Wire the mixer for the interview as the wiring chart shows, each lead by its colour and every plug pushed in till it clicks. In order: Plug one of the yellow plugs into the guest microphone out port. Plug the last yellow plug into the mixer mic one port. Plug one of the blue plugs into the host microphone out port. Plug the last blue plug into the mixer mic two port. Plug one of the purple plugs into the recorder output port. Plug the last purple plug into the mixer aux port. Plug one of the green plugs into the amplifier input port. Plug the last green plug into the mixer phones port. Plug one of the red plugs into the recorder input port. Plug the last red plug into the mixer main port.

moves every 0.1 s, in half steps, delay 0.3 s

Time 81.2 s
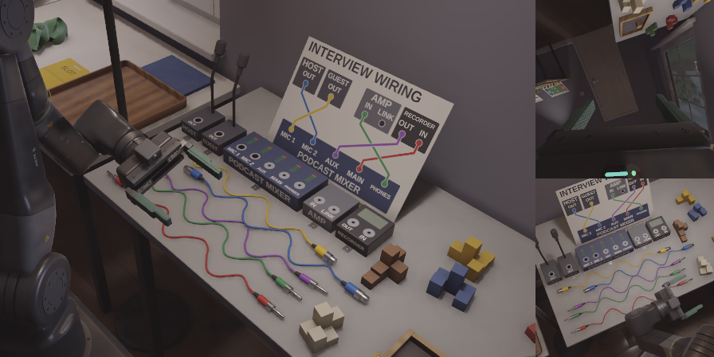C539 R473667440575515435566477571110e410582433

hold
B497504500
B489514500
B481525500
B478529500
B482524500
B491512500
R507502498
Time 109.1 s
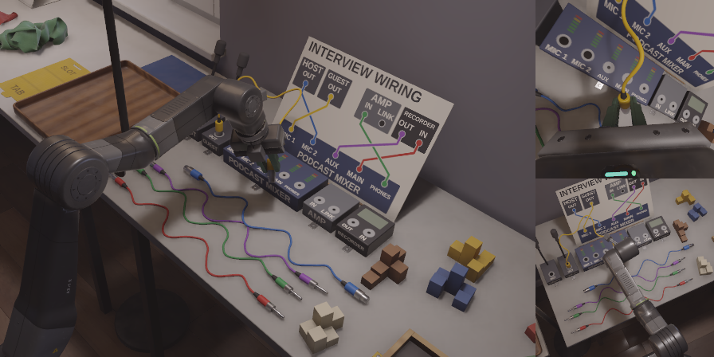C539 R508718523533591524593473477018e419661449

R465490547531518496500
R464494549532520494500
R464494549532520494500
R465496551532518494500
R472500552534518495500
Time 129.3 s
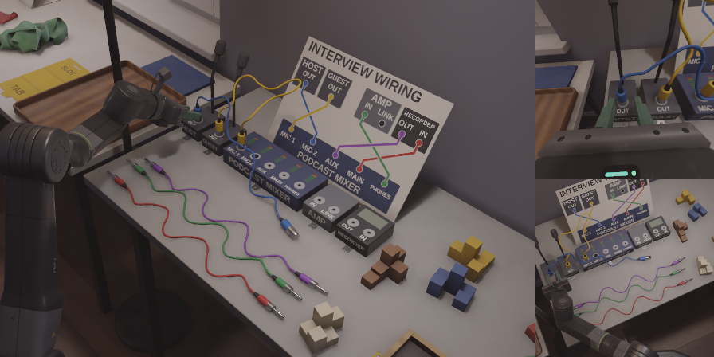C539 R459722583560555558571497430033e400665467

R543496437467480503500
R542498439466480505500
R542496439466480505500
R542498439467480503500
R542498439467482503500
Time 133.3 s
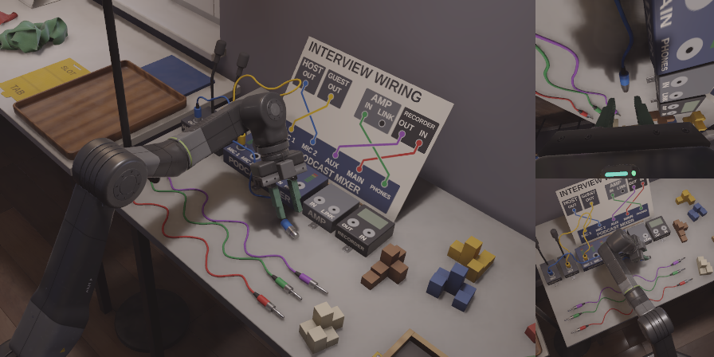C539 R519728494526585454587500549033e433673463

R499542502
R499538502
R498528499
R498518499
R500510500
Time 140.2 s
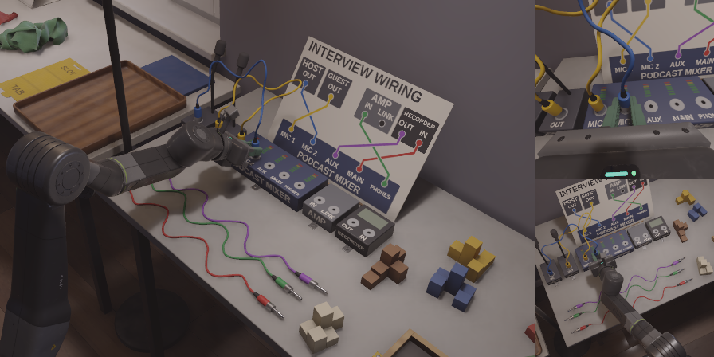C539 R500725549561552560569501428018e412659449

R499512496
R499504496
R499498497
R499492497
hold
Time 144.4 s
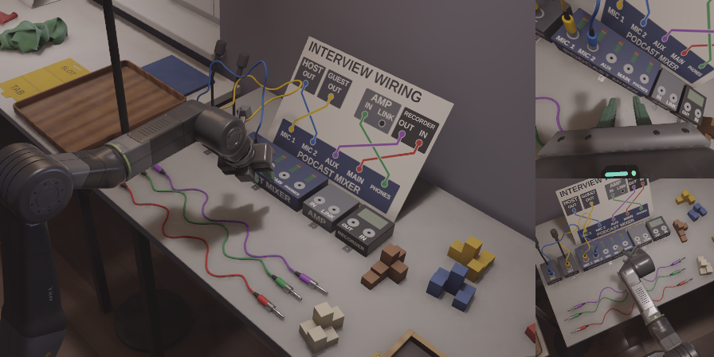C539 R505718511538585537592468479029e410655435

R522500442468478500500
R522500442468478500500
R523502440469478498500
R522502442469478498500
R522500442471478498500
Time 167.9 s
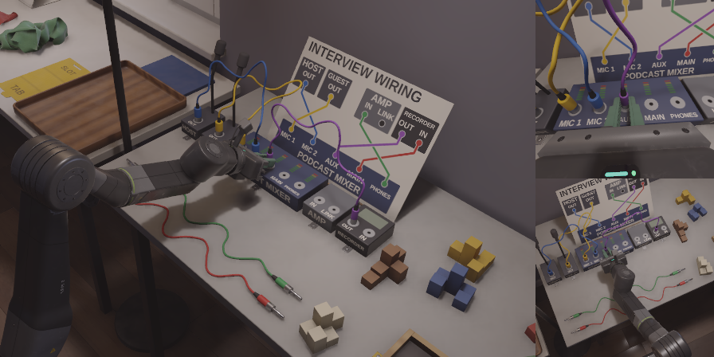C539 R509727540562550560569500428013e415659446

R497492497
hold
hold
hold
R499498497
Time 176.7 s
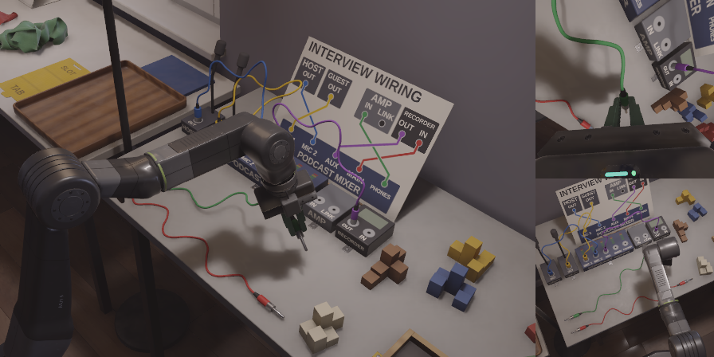C539 R522719475530595504593470523014e420657434

R510486537532520498500
R511486536530520498500
R511488536530522498500
R510490533530522500500
R508490532530520500500
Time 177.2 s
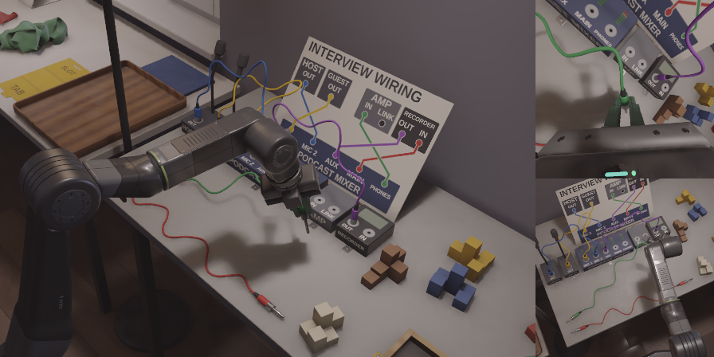C539 R525716485533591525594467494014e421657434

R508490532532520498500
R507490534532520498500
R510492533530520500500
R510496531530522500500
R510498531530522498500
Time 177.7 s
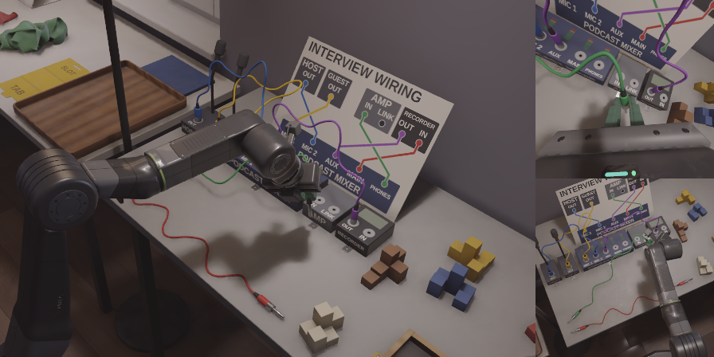C539 R528714495541581543590472466014e419657433

R509498529530520498500
R512502527530520498500
R514508526530520500500
R514510522528518499500
R514512515523516500500
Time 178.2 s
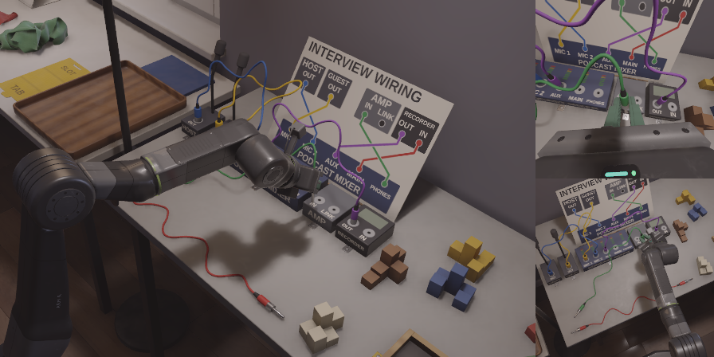C539 R532713504552566554580485442014e418657434

R512514513515510499500
R511514510507506498500
R506506506
R499500502
hold
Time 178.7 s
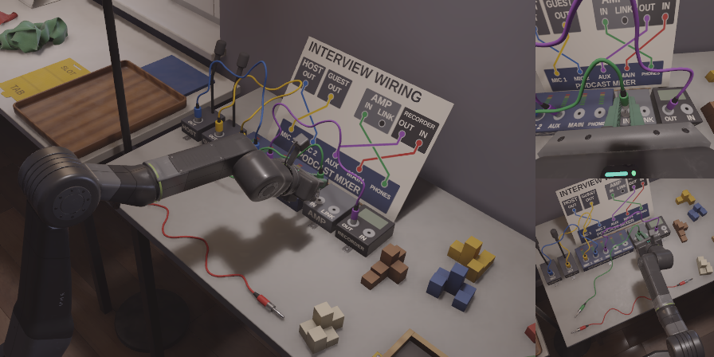C539 R536716510561553559570499429014e420658436

hold
hold
hold
hold
hold
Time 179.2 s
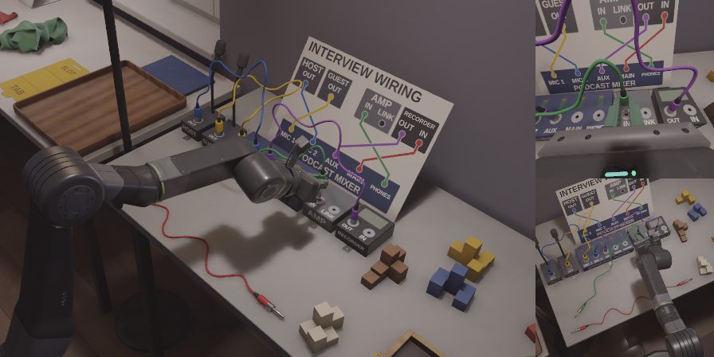C539 R537718511562552559569499428014e421658437

hold
R499506497502500501500
R498512499
R498516499
R498516499
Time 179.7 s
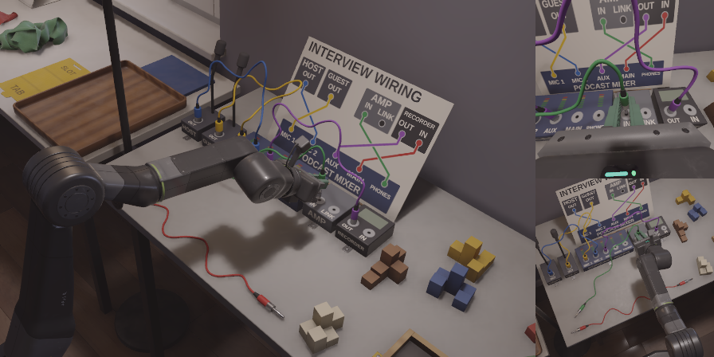C539 R537718511562552559569499428014e421658437

R498510499
R499504497
hold
hold
R499510497
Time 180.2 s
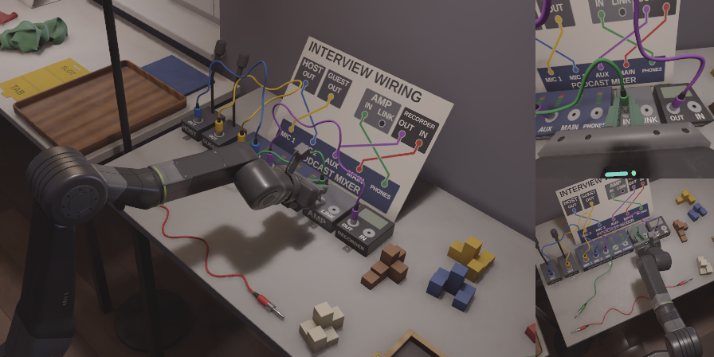C539 R537722511562552559569500428014e422659437

R499522497
R499526497
R499532497499500502500
R499534497
R498540499
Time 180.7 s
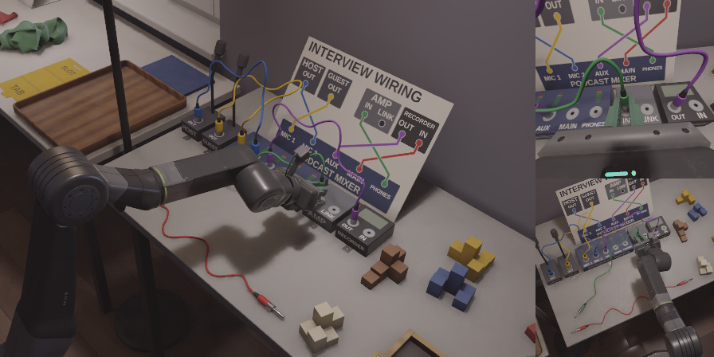C539 R537723511562551560569500428014e423659438

R498534499
hold
R499514497
R499506497
R499500497
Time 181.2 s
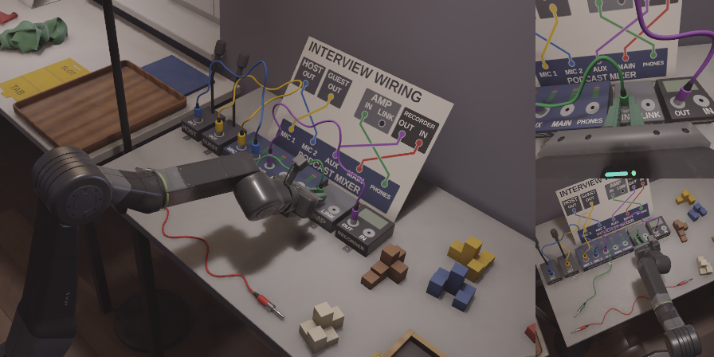C539 R537728511563550560569500428014e424659439

R499494497
R497492497
hold
hold
R498498499
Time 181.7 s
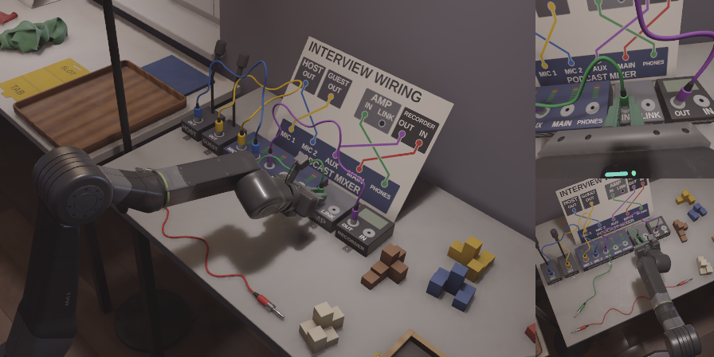C539 R537728511561552560569501428014e424660439

hold
hold
hold
R499498497500500500514
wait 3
R498498499
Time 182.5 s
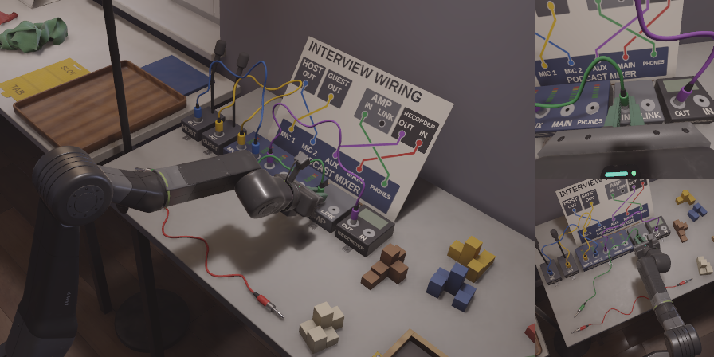C539 R537728511561552560569501428014e424660439

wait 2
R490488492
R480476485
R461466478497504508500
R443466480496508518500
R432472495493512525500
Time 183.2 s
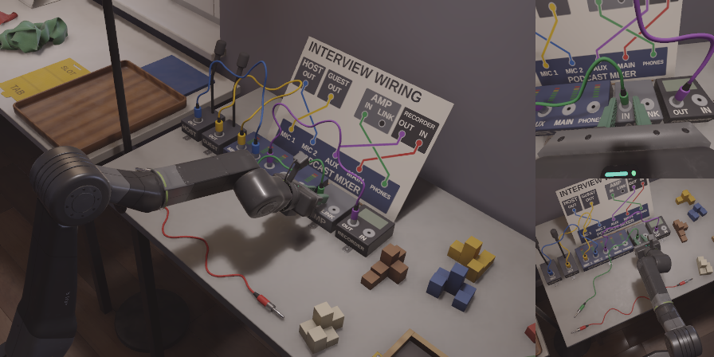C539 R536726510561552559569501428028e423659438

R429484509491516531500
R430492520491516531500
R430498524491516531500
R429500528491516533500
R429498528491516533500
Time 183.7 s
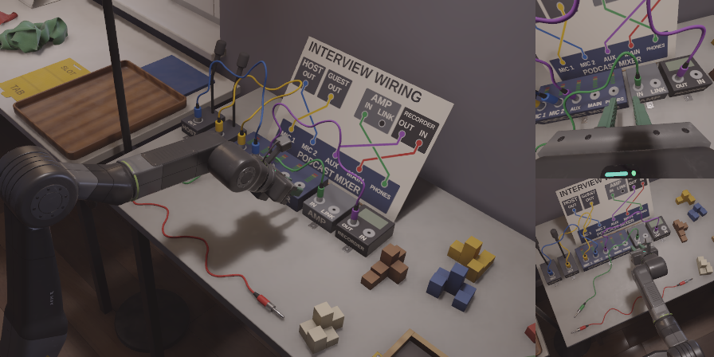C539 R519719509555567550560510421028e412655433

R429498528493516533500
R428498530493516533500
R428500530490516535500
R428500530490516535500
R426500529493516533500
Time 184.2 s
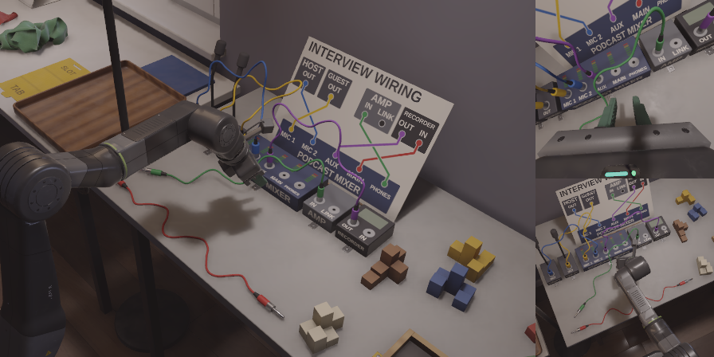C539 R500719516538585537542519411028e408655435

R426500529493516533500
R426502529493516533500
R426502529493516533500
R426500529493516533500
R426502529492514535500
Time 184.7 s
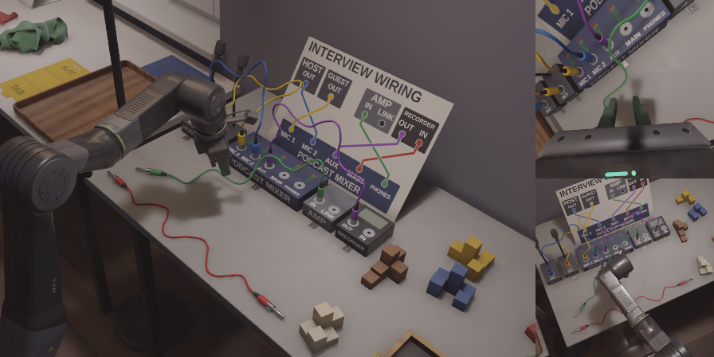C539 R480719525514596525520521404028e409656442

R428502530492514535500
R428502530493516533500
R426502531493516533500
R424502531493516533500
R426506531493516533500
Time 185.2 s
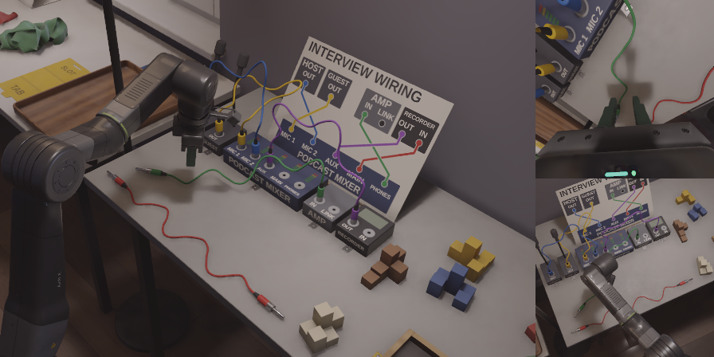C539 R460720533486598517499517401028e410659450

R431512529493516533500
R443520523491514531500
R458526517493512525500
R476526509498508518500
R491520501499506510500
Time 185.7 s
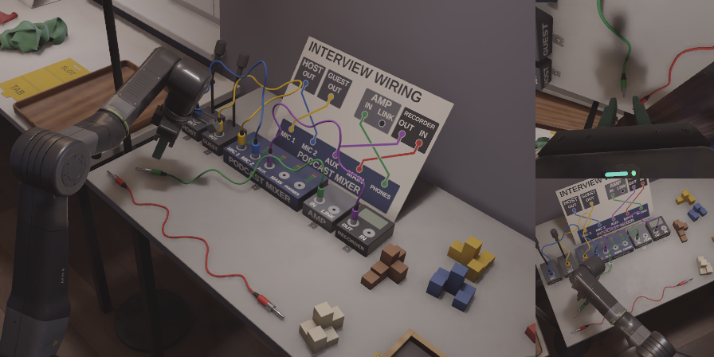C539 R440722542460591513480505402028e411662457

R499508497
R501502498501500503500
hold
hold
R498510499
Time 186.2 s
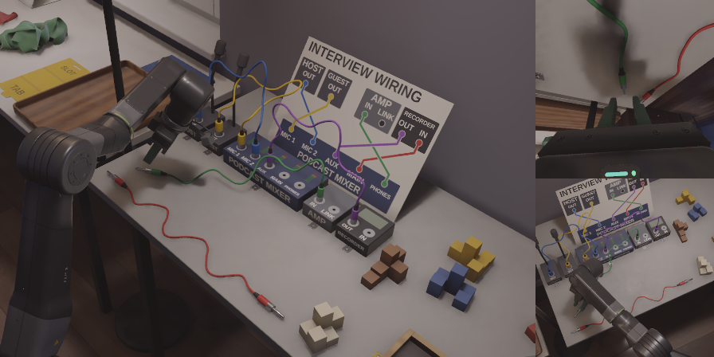C539 R436728544450586513474500403028e412664460

R500522500
R503534499
R503542499
R501538498
R499528497
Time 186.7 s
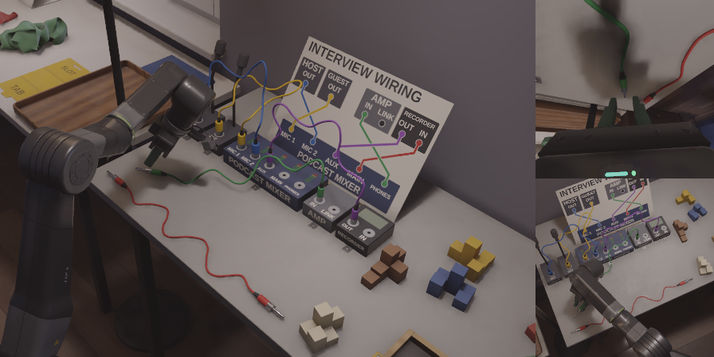C539 R436731544449585513474500403028e413664460

R499516497
R500508500
hold
R499500497
R499500497500502500472
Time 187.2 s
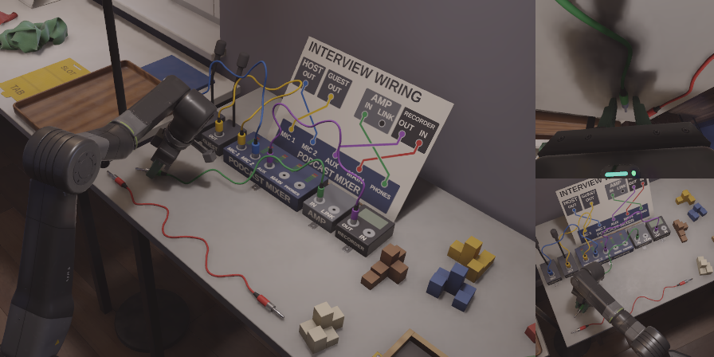C539 R436740544449585513474500403028e414665462

hold
hold
hold
hold
hold
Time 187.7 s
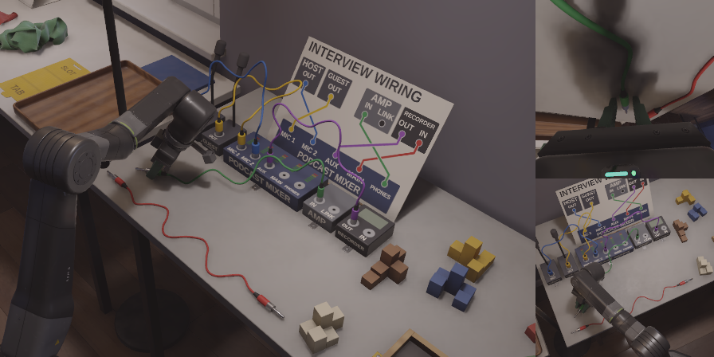C539 R436740544450585514473500404028e414665462

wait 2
R499484497
R501468498501498496500
R510446497504494489500
R520432496505490480500
R539436490507486473500
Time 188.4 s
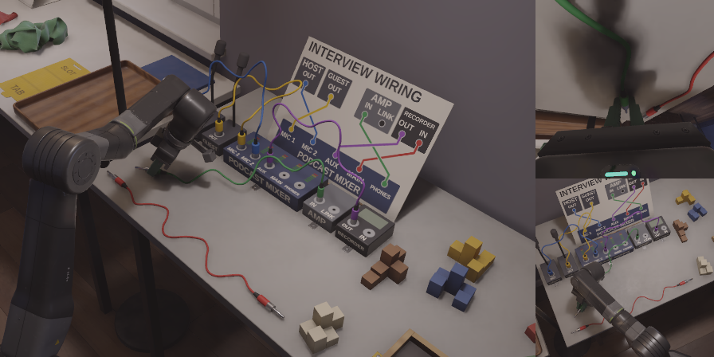C539 R436738544450585514474500404013e414665462

R558448486509484469500
R567462483509484469500
R572476481507484467500
R572482481507484467500
R570484480507484467500
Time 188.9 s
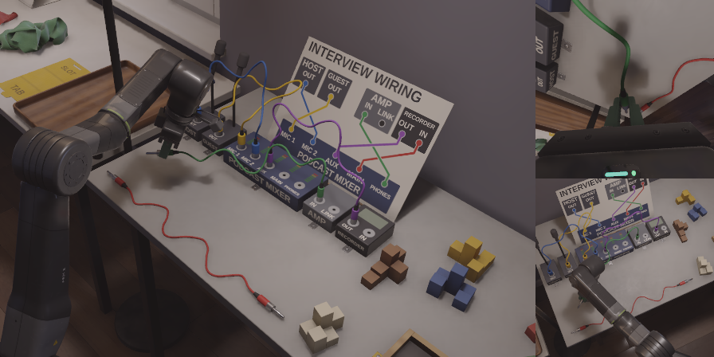C539 R447723542468594515487511401013e411663458

R569484479510484465500
R569484477510484465500
R569486477509484467500
R567486479507484467500
R567486479507484467500
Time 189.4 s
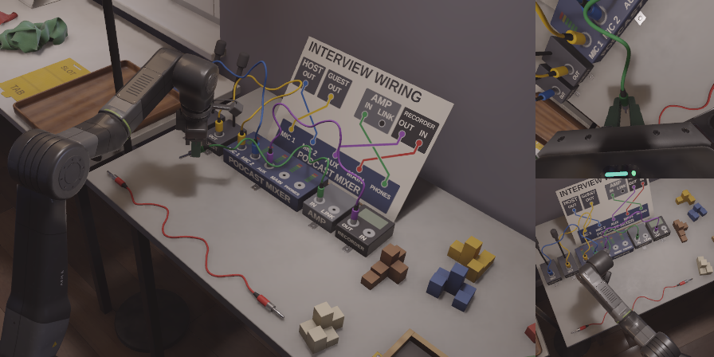C539 R466718537496598519507519402013e411661453

R565486478509484467500
R564486475509484467500
R564486475508484465500
R564486475508484465500
R564488475509484467500
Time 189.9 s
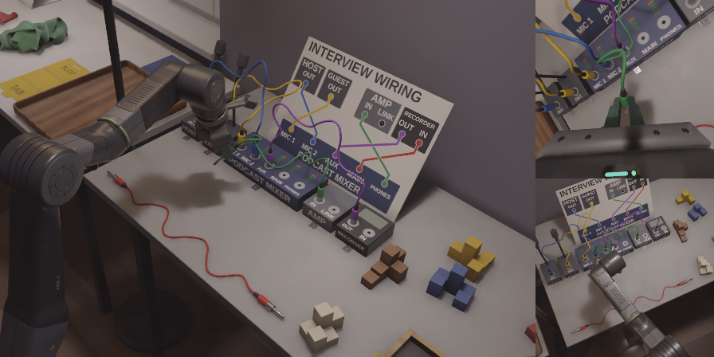C539 R485715531522593528529522407013e410658447

R562488475509484467500
R562490475509484467500
R562492475509484467500
R561492477509484467500
R562498481509484467500
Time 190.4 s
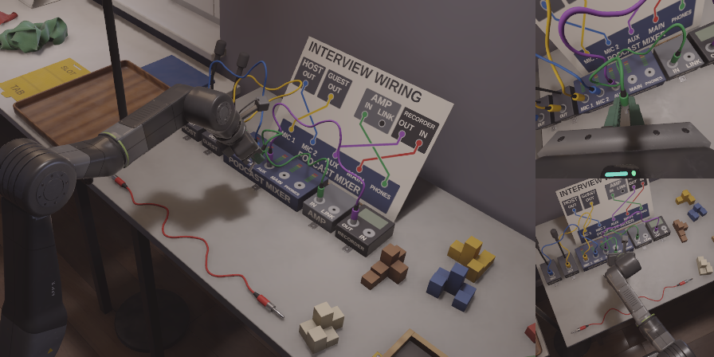C539 R503712525545580541549516414013e409656439

R562504486509484467500
R554514496508486471500
R541518504507488475500
R528518510504492482500
R516516510
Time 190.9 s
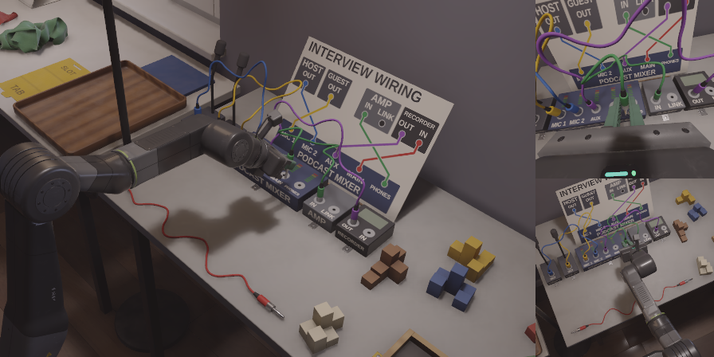C539 R520712520559560555565505425013e412656436

R506508506501500498500
hold
hold
hold
hold
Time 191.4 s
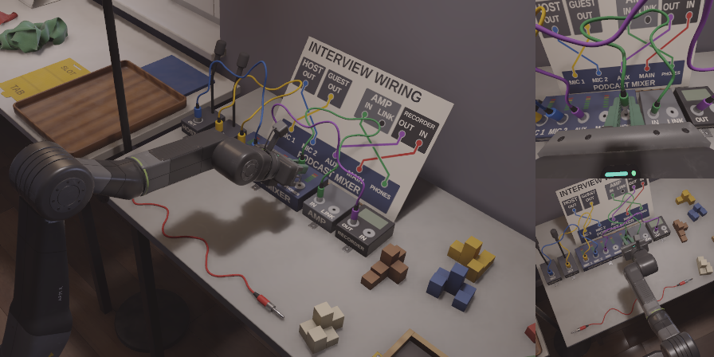C539 R526716522562552559569500428013e416657439

hold
hold
hold
R498506499
R497514501
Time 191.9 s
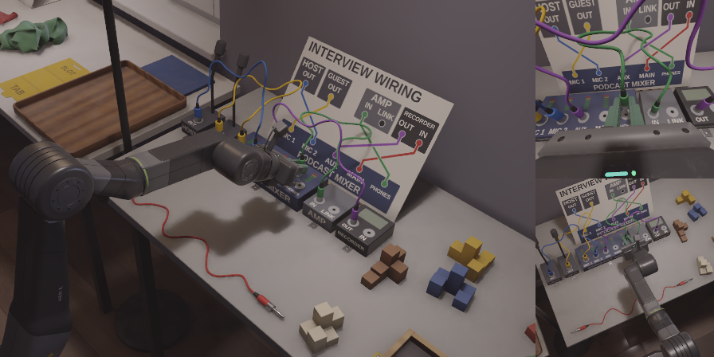C539 R526716522562552559569500428013e416657439

R497518501
R498516499
R499510497
hold
hold
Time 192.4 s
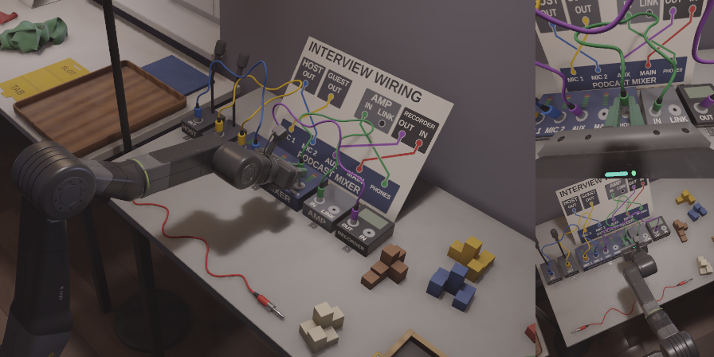C539 R526720522562552559569500428013e417658440

hold
R497510497
R497520497
R498528499
R498532499
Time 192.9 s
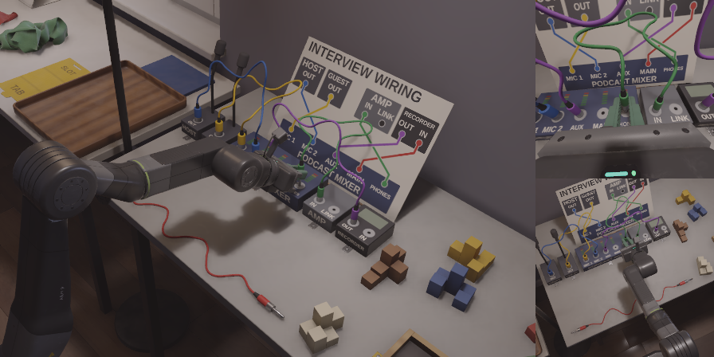C539 R526721522562552559569500428013e417658440

R498534499
R498542499
R499542497
R497522497
R497514497
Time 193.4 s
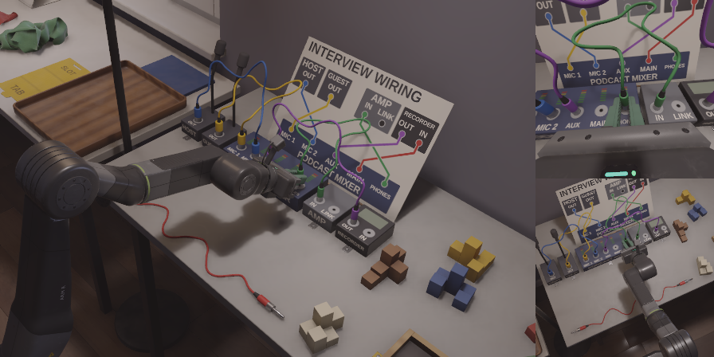C539 R526725522563550560569500428013e418658441

R497506497
R497500497
R497494497
R497492497
hold
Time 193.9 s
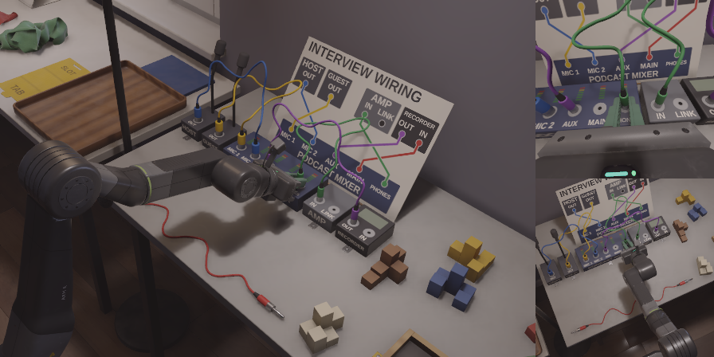C539 R526727522562551560569500428013e419659442

hold
R499498497
hold
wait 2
R498498499
hold
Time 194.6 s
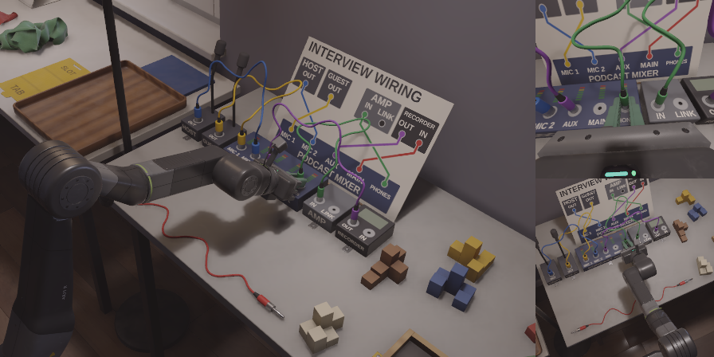C539 R526727522562552559569500428013e419659442

hold
hold
R499498497500500500515
hold
hold
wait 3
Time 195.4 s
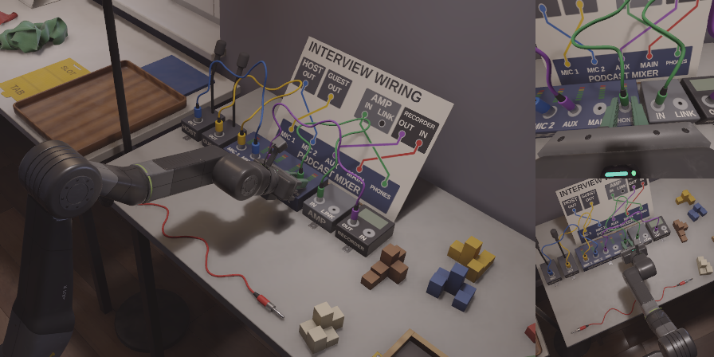C539 R526727522562552559569500428028e419659442

R490488492
R480476485500498500500
R472468471492492499500
R468468457483488500500
R471474454477484500500
R477484456472480501500
R482492456470478502500
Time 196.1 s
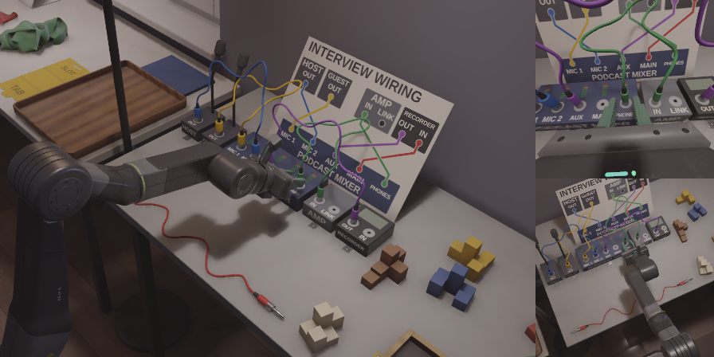C539 R523723519560554559571498430028e415657437

R484494454468478502500
R487496451468480500500
R487498451470480500500
R489498452470478500500
R490498450470478502500
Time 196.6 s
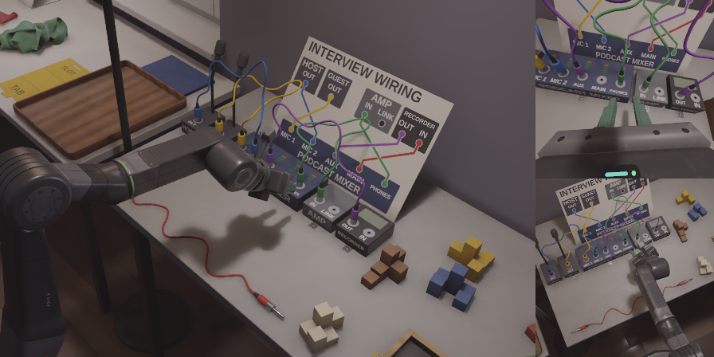C539 R516718506549569553583482447028e410654430

R490498450470480502500
R490500450468480500500
R488500449468478500500
R488500449470478500500
R490500450470480500500
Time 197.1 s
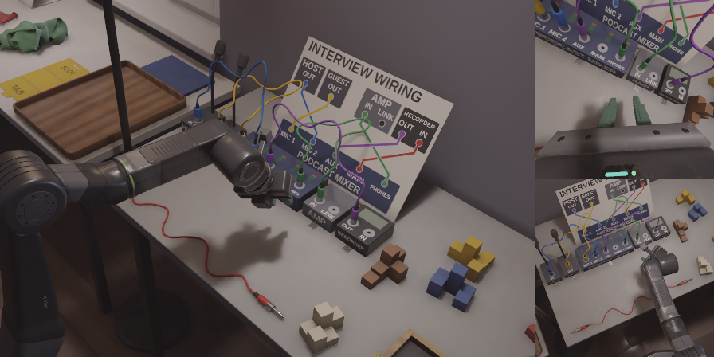C539 R513718493539583541591471472028e409654428

R491502448470480502500
R491502448470480502500
R490502450468478500500
R490502450468478500500
R491502448470480500500
